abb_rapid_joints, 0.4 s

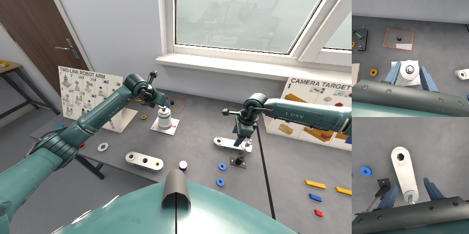R joints 80 55 -99 98 -99 73 -32, 460 -287 63, 0 0 -100, 97 -23 0, 68. L joints 53 24 -49 94 -136 75 17, 589 63 168, 52 -34 -79, -54 -84 0, 49. Torso joints 402. Base. Head 0 45. Camera 111 0 552, 71 0 -71, 0 -100 0
T_ROB_R: MoveAbsJ [79.9,55.2,-99.4,97.6,-98.5,73.4,-32.2], vmax, fine, tool0;
T_ROB_R: g_MoveTo 68.2;
T_ROB_L: MoveAbsJ [52.8,24.1,-49.4,93.6,-135.7,74.7,17.1], vmax, fine, tool0;
T_ROB_L: g_MoveTo 49.0;
Set_torso [402.1];
Set_base [0.0,0.0,0.0];
Set_head [0.1,45.1];

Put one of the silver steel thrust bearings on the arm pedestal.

T_ROB_L: MoveAbsJ [50.3,24.1,-50.5,92.4,-137.4,71.3,16.6], vmax, fine, tool0;
T_ROB_L: g_MoveTo 39.5;
Set_base [-0.1,0.1,0.0];
